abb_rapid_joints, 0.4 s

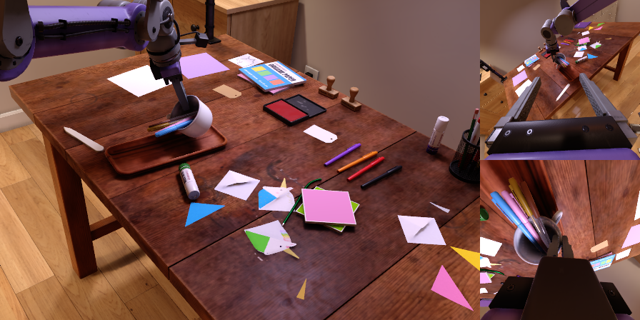R joints 14 49 97 -7 62 -117, 687 -391 91, 29 -21 -93, 93 29 23, 6. L joints 5 12 104 69 77 71, 511 3 322, 25 -89 -38, -96 -16 -25, 80. Torso joints 270. Camera -256 -573 621, 81 4 -58, 9 -99 6
T_ROB_R: MoveAbsJ [14.0,49.5,97.2,-6.6,62.1,-116.6], vmax, fine, tool0;
T_ROB_R: g_MoveTo 6.3;
T_ROB_L: MoveAbsJ [4.7,12.0,104.5,69.4,76.6,70.6], vmax, fine, tool0;
T_ROB_L: g_MoveTo 80.0;
Set_torso [269.6];

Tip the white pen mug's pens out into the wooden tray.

T_ROB_R: MoveAbsJ [10.2,42.4,109.0,-21.6,52.7,-106.5], vmax, fine, tool0;
T_ROB_R: g_MoveTo 0.0;
